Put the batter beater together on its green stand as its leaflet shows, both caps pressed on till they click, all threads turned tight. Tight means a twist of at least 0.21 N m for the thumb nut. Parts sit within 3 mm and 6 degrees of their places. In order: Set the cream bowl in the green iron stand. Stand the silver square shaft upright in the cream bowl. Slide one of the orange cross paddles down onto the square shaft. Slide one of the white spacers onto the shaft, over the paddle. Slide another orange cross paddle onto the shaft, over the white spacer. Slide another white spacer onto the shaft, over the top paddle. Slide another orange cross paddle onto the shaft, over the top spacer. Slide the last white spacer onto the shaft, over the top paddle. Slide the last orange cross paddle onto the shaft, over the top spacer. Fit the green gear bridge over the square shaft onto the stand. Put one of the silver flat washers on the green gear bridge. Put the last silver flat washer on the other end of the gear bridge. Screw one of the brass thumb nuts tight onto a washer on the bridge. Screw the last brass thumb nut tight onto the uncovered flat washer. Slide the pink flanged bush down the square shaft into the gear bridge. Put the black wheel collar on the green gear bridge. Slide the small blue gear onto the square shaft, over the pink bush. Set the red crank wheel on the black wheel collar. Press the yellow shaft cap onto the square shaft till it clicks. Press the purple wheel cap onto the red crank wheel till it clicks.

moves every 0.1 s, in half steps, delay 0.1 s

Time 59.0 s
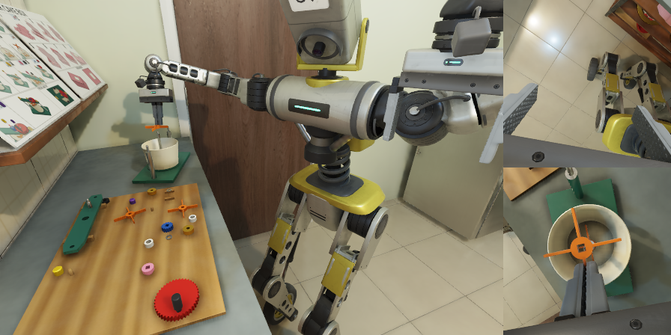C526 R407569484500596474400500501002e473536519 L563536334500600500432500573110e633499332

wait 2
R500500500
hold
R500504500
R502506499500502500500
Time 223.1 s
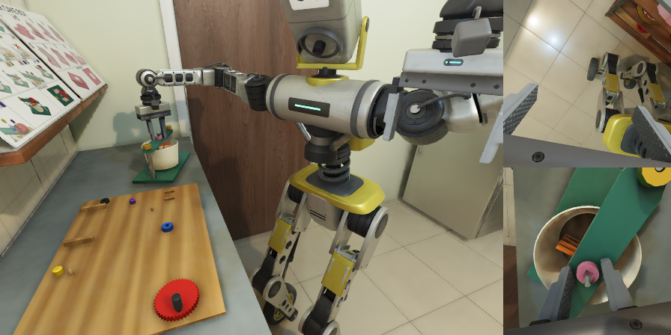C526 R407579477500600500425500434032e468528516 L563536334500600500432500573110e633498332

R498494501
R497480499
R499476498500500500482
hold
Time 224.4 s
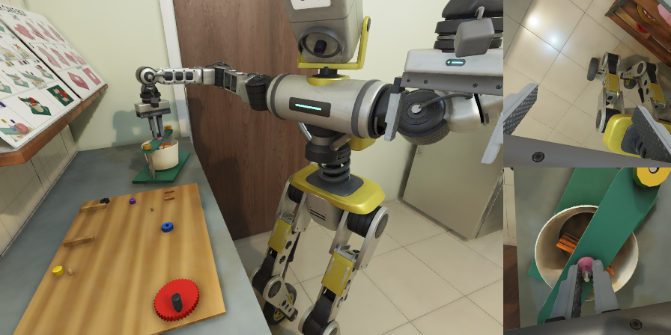C526 R406577477499600499425499434014e467528516 L564536334500600501432499573110e633498332

hold
R500528500
R500512500
R500504500
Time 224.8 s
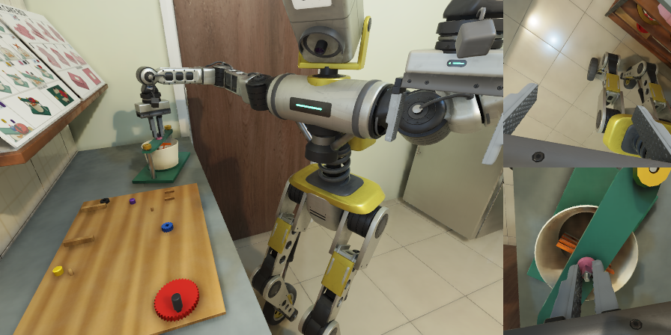C526 R406577477499600500425499434014e467528516 L564536334500600501432499573110e633498332

hold
hold
hold
hold
R499478498500502500500
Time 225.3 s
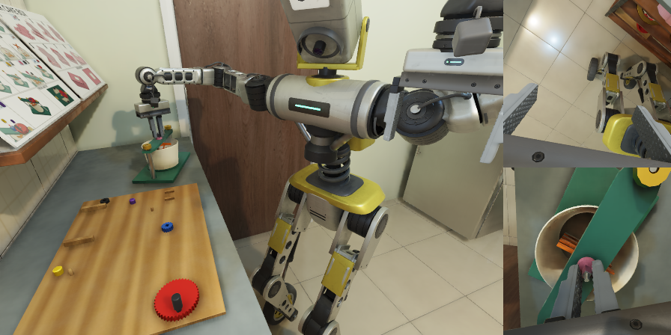C526 R406577477500600500425500434014e467528516 L563536334500600500432500573110e633498332

R495454494499504498500
R485452481497512497500
R474466466493520494500
R461488447490526493500
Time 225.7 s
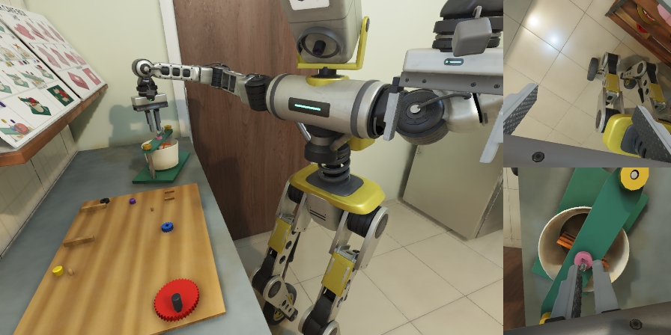C526 R404569474501600498421500439014e462529512 L563536334500600500432500573110e633498332

R453506429490532493523
R453524418489536494500
R458534416486536493500
R471542415487536495500
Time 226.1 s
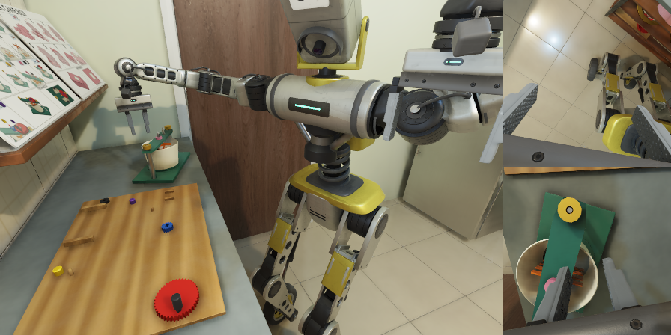C526 R395571459505599489409500459037e450534502 L563536334500600500432500573110e633498332

R483546413486536498500
R497552414486536498500
R504554415484536498500
R501558419484536498500
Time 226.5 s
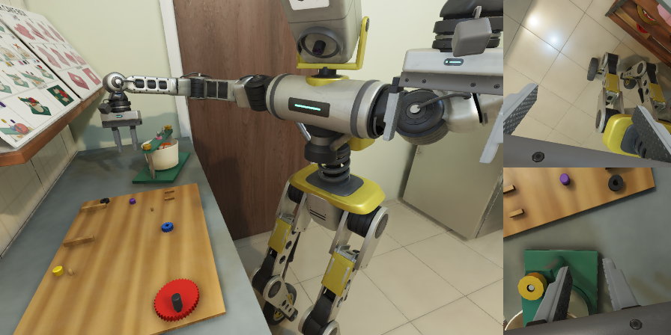C526 R392581440504597477401500485037e446537497 L563536334500600500432500573110e633498332

R491560425485538500500
R470562432485538500500
R452558441486534502500
R455550452490524502500e479520463
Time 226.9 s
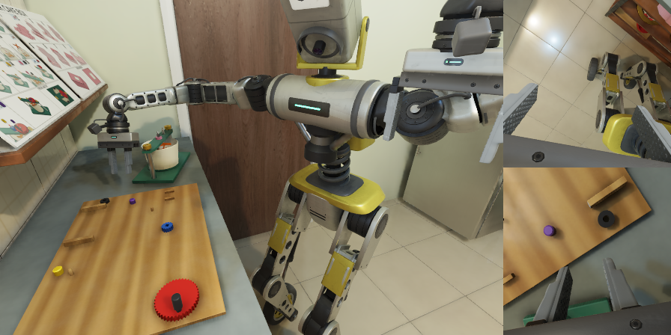C526 R388594425496594467401500512037e442542491 L563536334500600500432500573110e633498332

R468540464495514502500e484512470
R485522481496506502500
R495508494
hold
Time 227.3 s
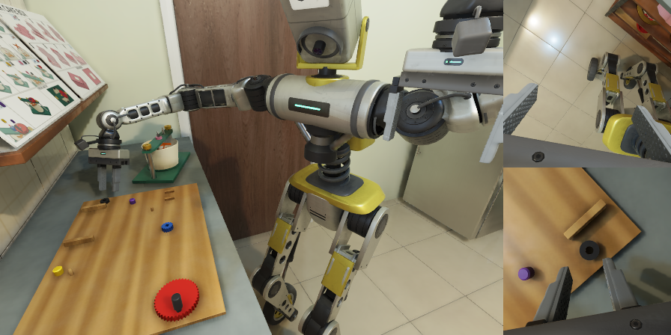C526 R382601418492593463402500521037e440544487 L563536334500600500432500573110e633498332

hold
R493512490
R488524477501502502500
R489530474
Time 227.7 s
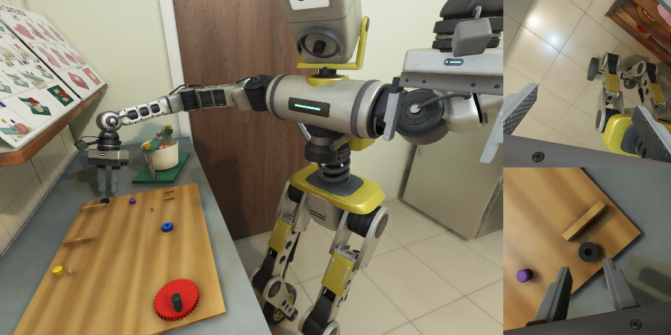C526 R381603417492593463402500521037e439545484 L563536334500600500432500573110e633498332

R493524479
R497514488
R498504495
hold
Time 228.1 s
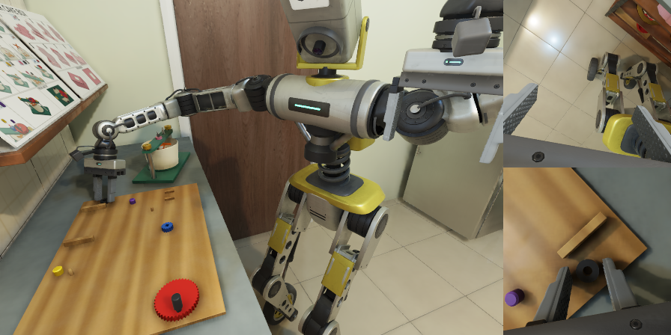C526 R380607413491593464402500522037e438547481 L563536334500600500432500573110e633498332

hold
R500500500500500500463
hold
hold
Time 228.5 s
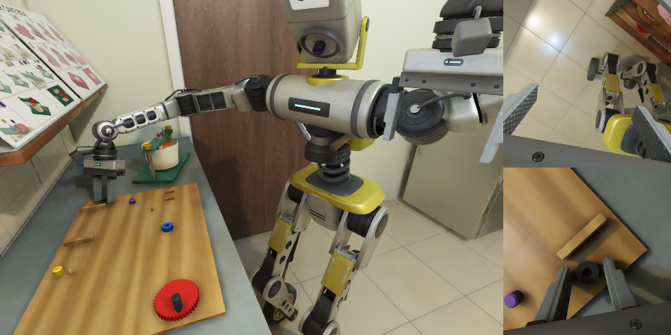C526 R380607413491593464402499522024e437547481 L563536334500600500432500573110e633498332

hold
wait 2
R506484519
R515468539
R526450558500502500500
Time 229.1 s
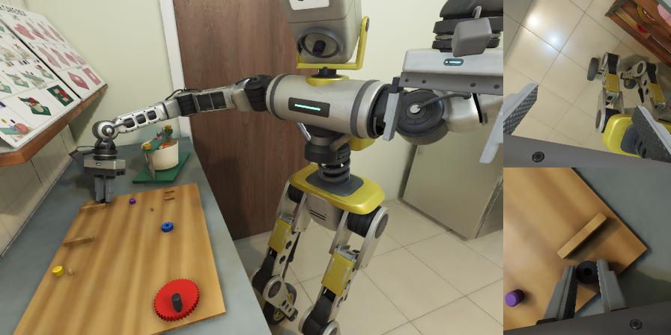C526 R381605415491593464403499522024e439545485 L563536334500600501432500573110e633498332

R535442570500504500500
R535434574499506498500
R532430576499506498500
R523428577
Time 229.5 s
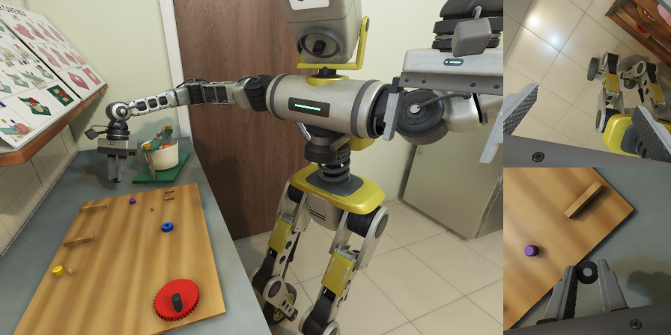C526 R387592430490593464403499526024e448537500 L563536334500600500432500573110e633498332

R518432580500504500500
R518436584
R519442588501504497500
R523448591499506498500e553480540
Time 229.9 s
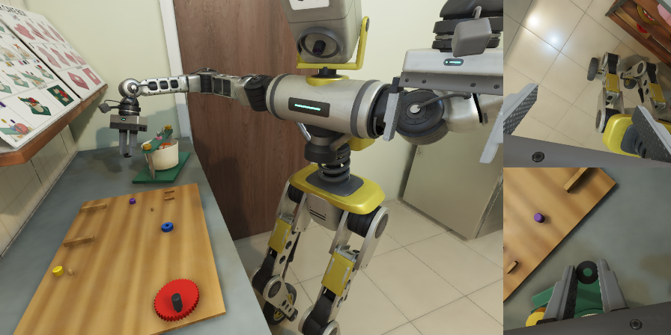C526 R392577448489593464404499528024e459530510 L563536334500600501432500573110e633498332

R528456593500506500500
R535466594500504500500
R538470595500504500500
R538474595502506499500
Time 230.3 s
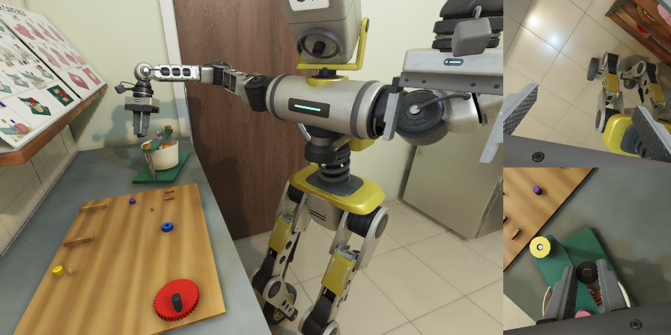C526 R398569468487593464405499532024e473525518 L563536334500600500432500573110e633498333

R537478593
R529488579500504500500e545498517
R521498561
R513516538
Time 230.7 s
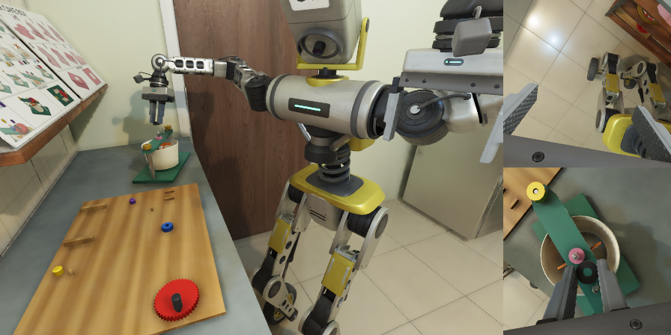C526 R405565486486592465406499535024e484524522 L563536334500600500432500573110e633498332

R506528519
R501520506
R499508503
hold
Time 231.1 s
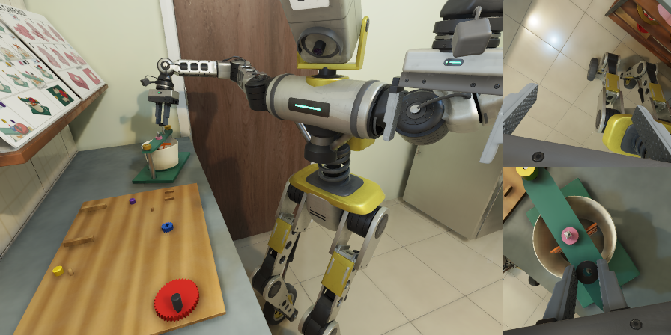C526 R407569490486593465406499535024e485524523 L563536334500600500432500573110e633498332

hold
R500502500
R498506501
R498512501
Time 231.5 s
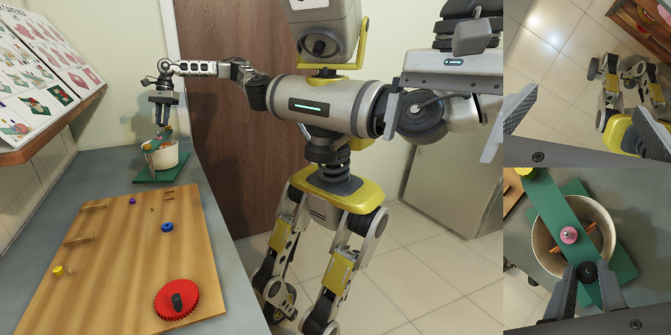C526 R407569490486593465406499535024e485524523 L563536334500600500432500573110e633498332

R500514500
R500508500
hold
hold
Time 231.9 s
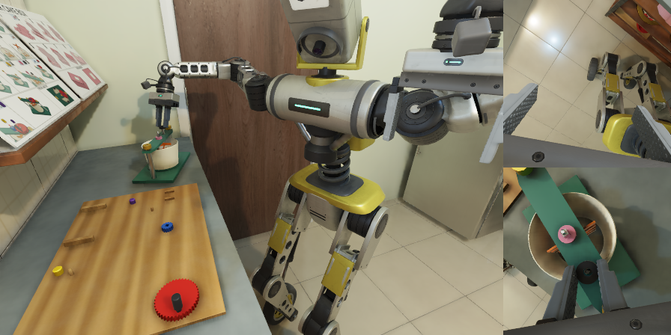C526 R407571490486593465406499535024e485524523 L563536334500600500432500573110e633498332

hold
R500510500
R500518500
R500520500
R500518500
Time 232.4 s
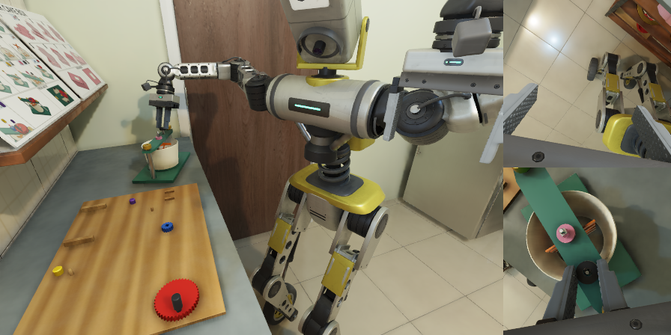C526 R406574490486593465406499535024e485524523 L563536334500600500432500573110e633498332

R500520500
R500518500
R500512500
hold
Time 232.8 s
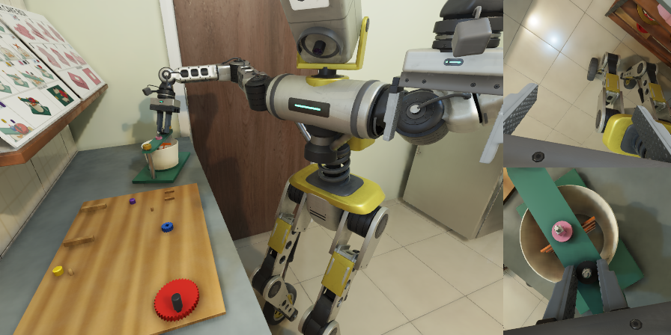C526 R406577490486593465406499535024e485525523 L563536334500600500432500573110e633498332

hold
R500502500500500500510
hold
hold
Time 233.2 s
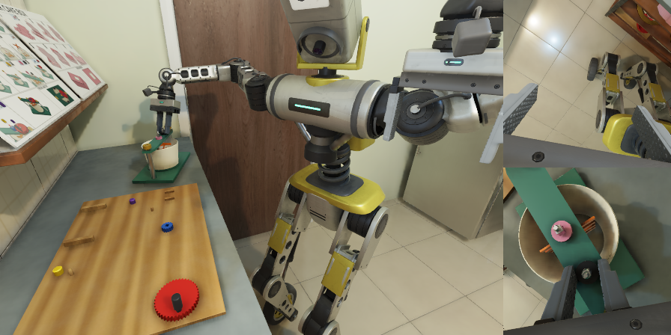C526 R407578490486593465406499535034e485525523 L563536334500600500432500573110e633498332

hold
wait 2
R501478497
R500458491502502499500
R504452474504508498500
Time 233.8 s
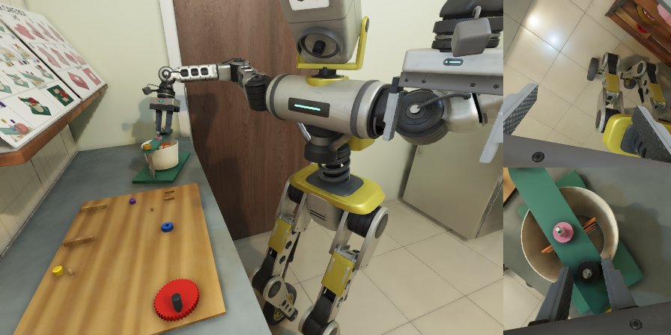C526 R407573489486593465407499536034e485524523 L563536334500600500432500573110e633498332

R507460453503514497500e497490497
R515472430505522496500e494490496
R522484411507526497500e489488494
R529496402509528496500e482490493
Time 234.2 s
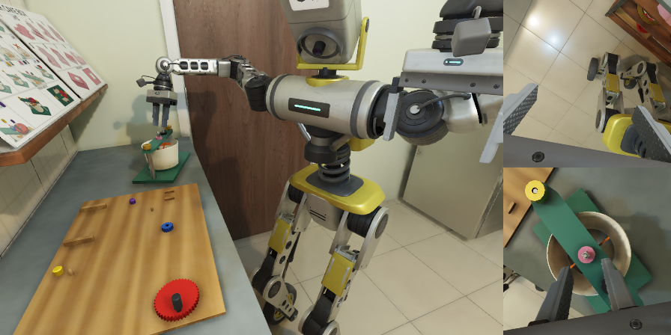C526 R410567475483594472413499549034e484521522 L563536334500600500432500573110e633498333

R533506402508530494505
R536516403506530493500
R536522403506530493500
R536524403506530493500
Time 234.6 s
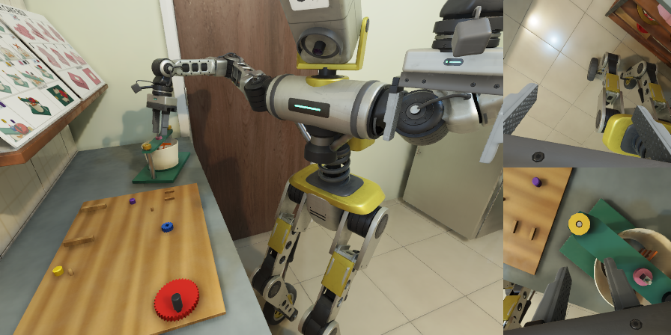C526 R417570454482597481425499566039e475520518 L563536334500600500432500573110e633498333

R535526406506530493500
R535530406505530491500
R532532405505532491500
R532532405505532491500
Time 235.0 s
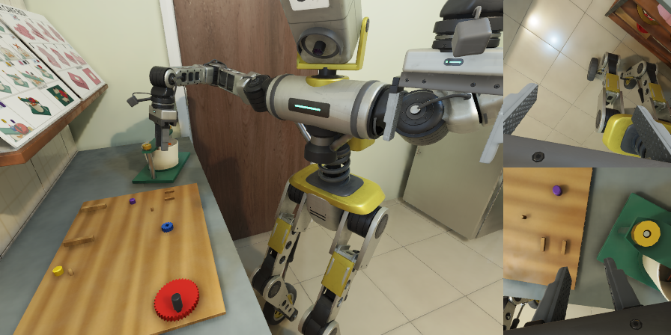C526 R424576434485598489442500581039e456529508 L563536334500600500432500573110e633498333

R530532406505530491500
R529534404505530491500e423578392
R529534402503530492500e438566385
R530534401503530492500e452556388
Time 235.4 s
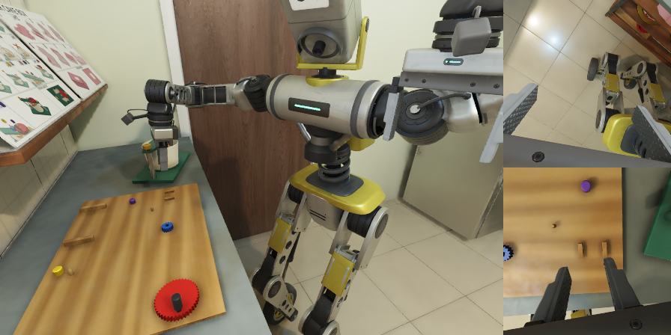C526 R430583413489599496461500592039e440546486 L563536334500600500432500573110e633498332

R531536403502530490500e465542391
R529538404502530490500e474528398
R528540405502528490500e481516403
R524542411500526491500e490512413
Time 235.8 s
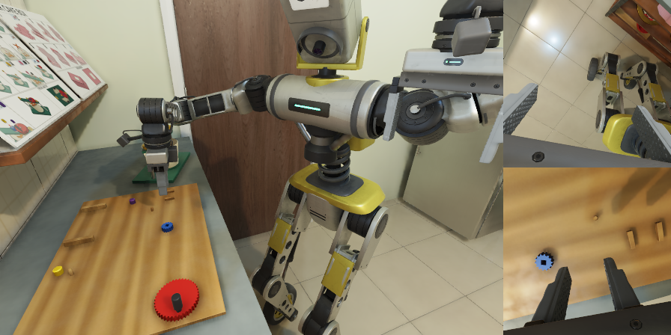C526 R437591393496600500482499598039e433552463 L563536334500600500432500573110e633498332

R522544422499524492500e498516426
R516546447499518494500
R509544472499510498500
R503526488
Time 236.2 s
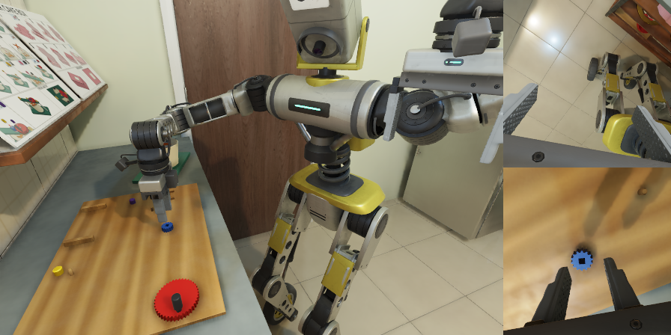C526 R440601381500600500495500600039e434556452 L563536334500600500432500573110e633498332

hold
hold
hold
R500514500
R500528500499500498500
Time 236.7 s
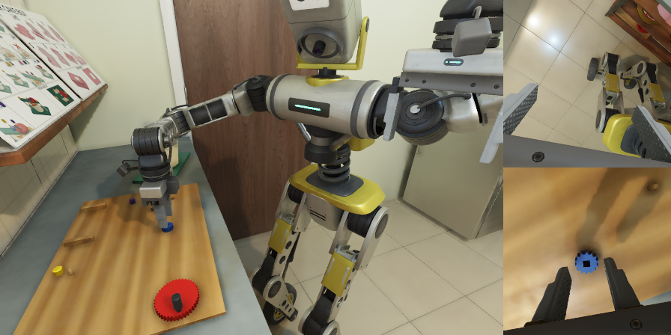C526 R440602380500600500496500600039e434557451 L563536334500600500432500573110e633498332

R500530500
R500524500500500500500
R500514500
hold
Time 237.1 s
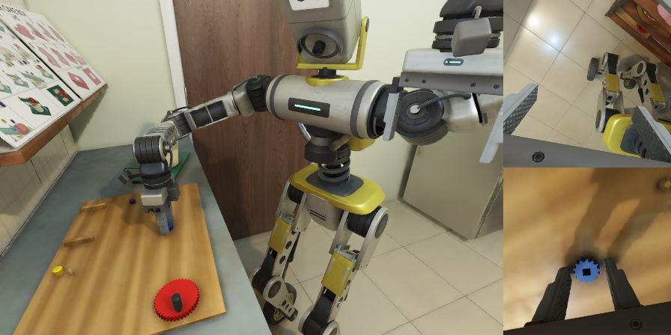C526 R440608380500600500496500600039e434559452 L563536334500600500432500573110e633498332

hold
R500500500500500500461
hold
hold
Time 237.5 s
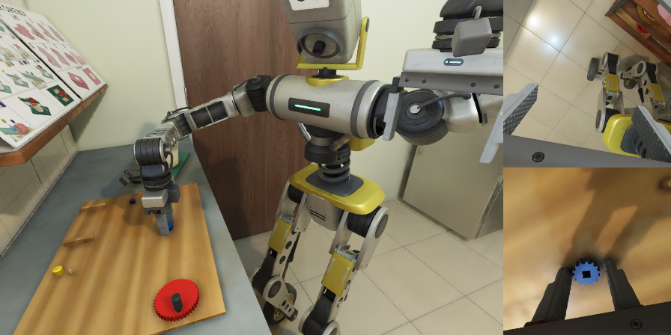C526 R440608380500600500496500600025e434559452 L563536334500600500432500573110e633498332

hold
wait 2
R498480505
R496460515
R488454538
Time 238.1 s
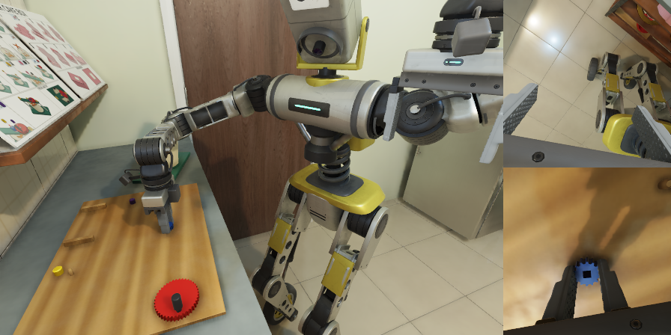C526 R440604381500600500496500600025e434558453 L563536334500600500432500573110e633498332

R482462558
R476466579500498500500
R473470591
R469470597502498499500
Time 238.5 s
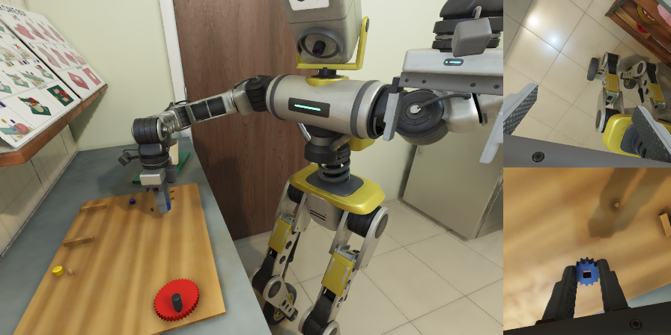C526 R436597395500600499495501600025e434552469 L563536334500600501432500573110e633498332

R470470599502498499500
R471468596
R471466596500498500500
R470464594
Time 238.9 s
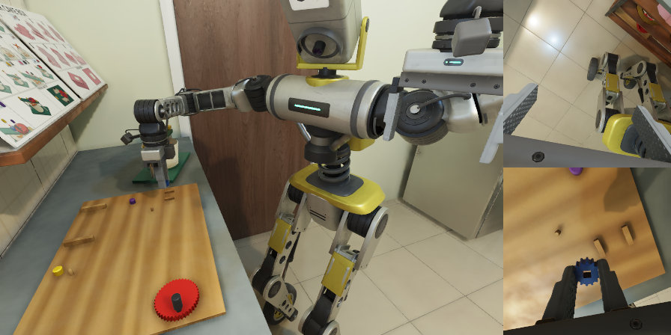C526 R428589418500600500493500600025e441543489 L563536334500600501432500573110e633498332

R470462594500498500500
R469460593502496499500
R469460593
R468458591
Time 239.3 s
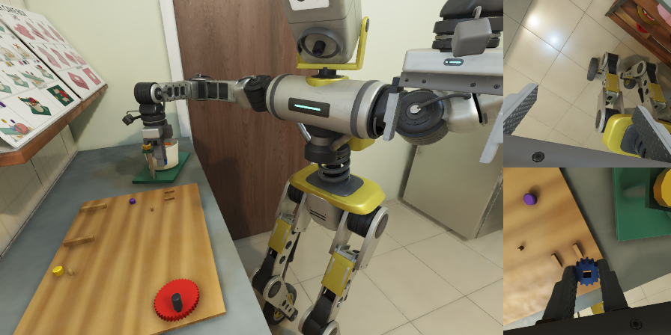C526 R423582436501600500491500600025e451534504 L563536334500600501432500573110e633498332

R468458591500498500500
R468458591
R466458592500498500500e542482531
R464460591
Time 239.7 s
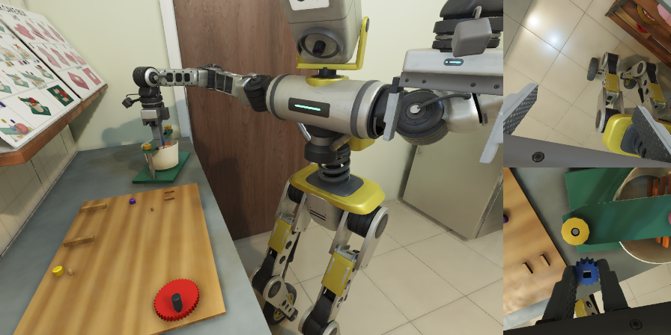C526 R416573455501600500490500600025e462527512 L563536334500600501432500573110e633498332

R463466589
R468478576502498499500
R474492560
R482510539
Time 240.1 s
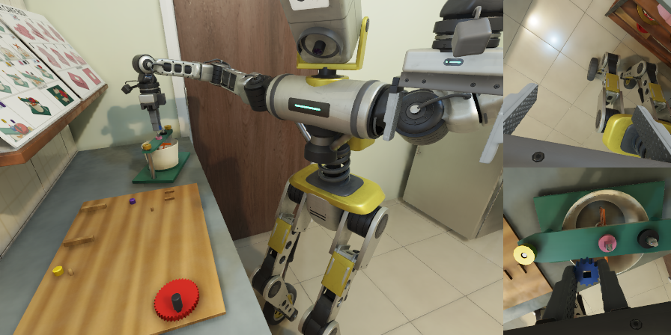C526 R409567473501600499489501599025e466525515 L563536334500600500432500573110e633498332

R490522522501500502500
R495518509
hold
hold
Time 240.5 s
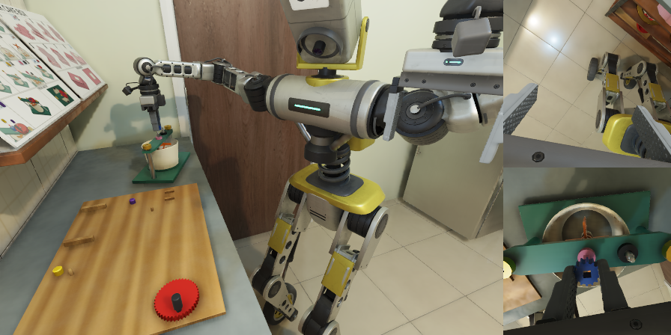C526 R407570477500600500489500599025e467524515 L563536334500600500432500573110e633498332

hold
R500502500
R500506500500498500500
R500512500
R500514500
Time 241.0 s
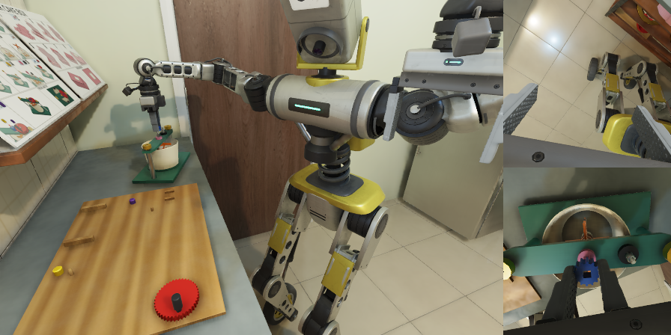C526 R407571477500600500488500599025e467524515 L563536334500600500432500573110e633498332

R500510500
hold
hold
hold
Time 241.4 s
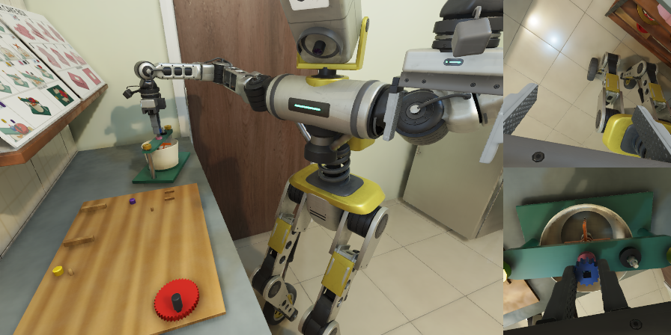C526 R407572477500600500488500599025e468524515 L563536334500600500432500573110e633498332

R500508500
R500518500
R500522500
R500518500
R500510500
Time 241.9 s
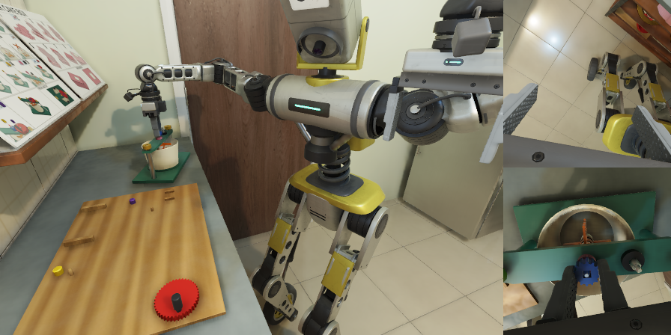C526 R407576477500600500488500599025e468524515 L563536334500600500432500573110e633498332

hold
hold
R500502500500500500511
hold
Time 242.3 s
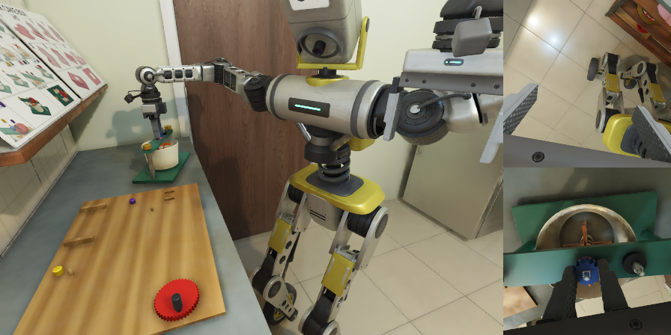C526 R407576477500600500488500599025e468524515 L563536334500600500432500573110e633498332

hold
hold
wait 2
R501478497
R504460489
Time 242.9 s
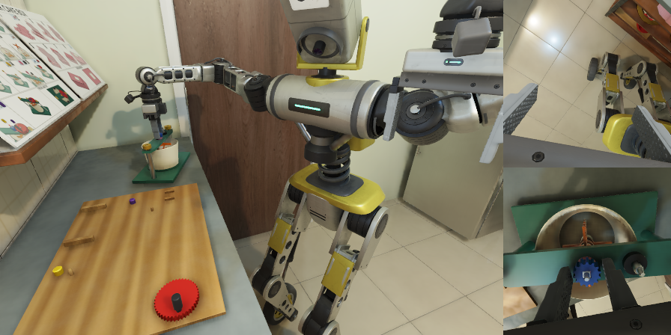C526 R407576477500600500488500599036e468524515 L563536334500600500432500573110e633498332

R511460471500502500500
R518472448500504500500
R527482422500508500500
R536492403499508498500
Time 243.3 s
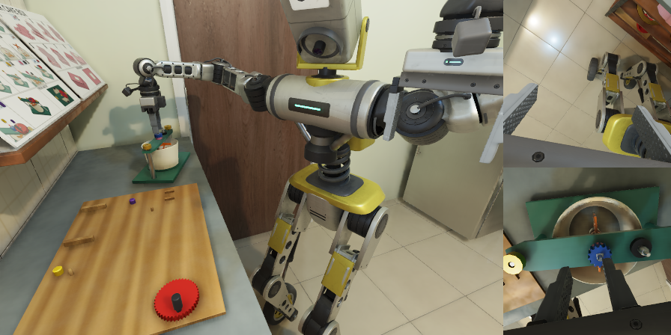C526 R410569469500600500490500600036e464525513 L563536334500600500432500573110e633498332

R541500394499508498500
R541506394500510500500
R541510394500510500500
R538512393500510500494
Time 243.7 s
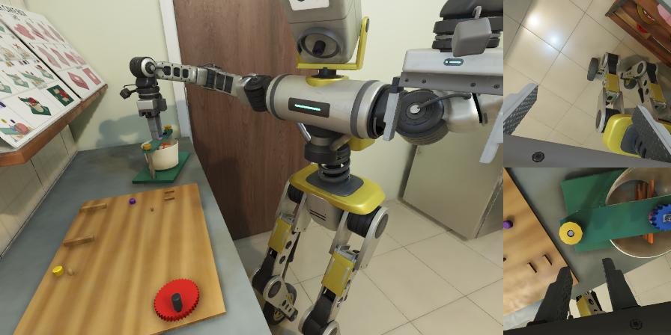C526 R418569447500600500497500600036e453532505 L563536334500600500432500573110e633498332

R538514393500508500500
R540514393499508498500e440540419
R540516393497510499500e447532416
R538516393498510501500e453522409
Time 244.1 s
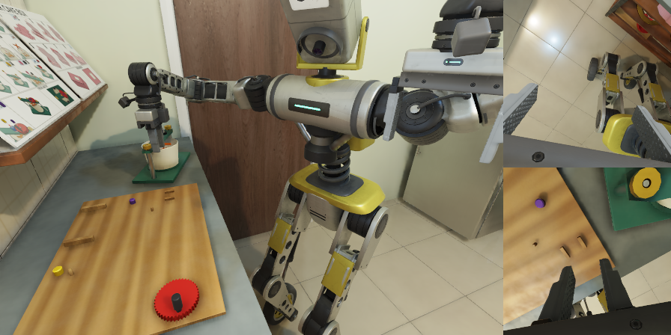C526 R427572424501600500503500600030e440540488 L563536334500600500432500573110e633498333

R541516394500510500500e458508407
R541516394500510500500e465490406
R539516395500510500500e472488407
R539516395498508501500e479488404
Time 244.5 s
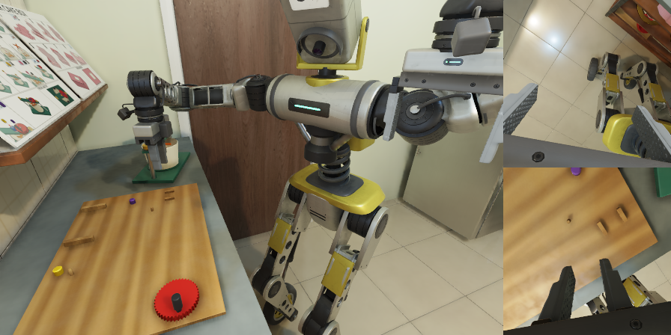C526 R435575401500600500511500599030e432540467 L563536334500600500432500573110e633498332

R539518395498508501500e487490401
R538516393500510500500e494496398
R540516393499510498500
R541516394499508498500
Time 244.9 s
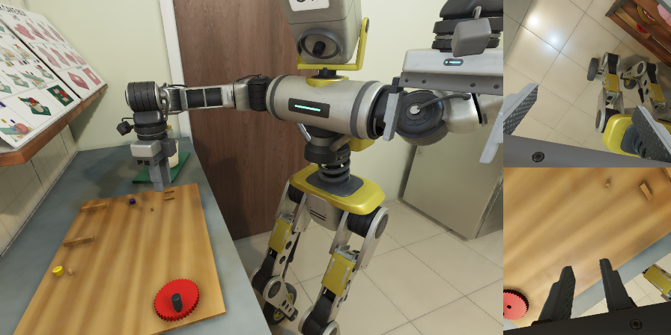C526 R443579378500600500518500598030e431539444 L563536334500600500432500573110e633498333

R539518395498508501500
R539518395498508501500
R541518394498508501500
R541518394498510501500
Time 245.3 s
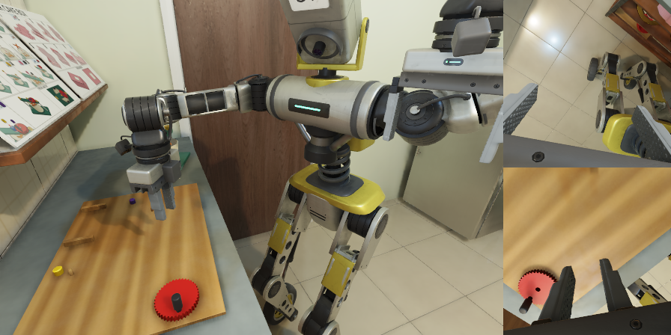C526 R452583355500600500524500597030e437540422 L563536334500600500432500573110e633498333

R539520395498510501500
R537524396500508500500
R535528401500508500500
R532532414498508501500
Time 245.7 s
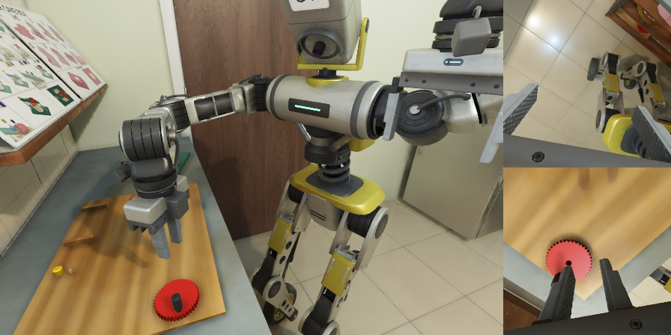C526 R460587333500600501530499595030e450540401 L563536334500600500432500573110e633498333

R521536438
R512536464497502499500
R504524485
hold
